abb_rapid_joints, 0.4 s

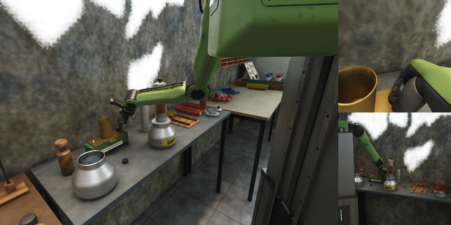R joints 4 32 75 -51 85, 505 -475 102, 35 12 -93, 31 -95 0, 7, tips 5 33 122, 17 65 125, 7 45 63, -10 43 56. Torso joints 909. Base. Camera 179 321 480, 7 -94 -34, -100 -7 -2
MoveAbsJ [3.9,31.8,75.1,-50.7,85.4], vmax, fine, tool0;
g_MoveTo 7.2;
Set_thumb [5.2,32.7,121.8];
Set_index [16.9,65.0,125.3];
Set_middle [6.6,44.9,62.7];
Set_ring [-10.4,42.9,55.8];
Set_torso [909.0];
Set_base [0.0,0.0,0.0];

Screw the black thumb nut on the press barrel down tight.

MoveAbsJ [3.3,32.2,75.5,-50.8,86.2], vmax, fine, tool0;
g_MoveTo 0.0;
Set_thumb [24.1,56.6,113.5];
Set_index [19.1,40.2,115.4];
Set_middle [6.6,44.9,63.0];
Set_ring [-10.4,42.5,56.5];
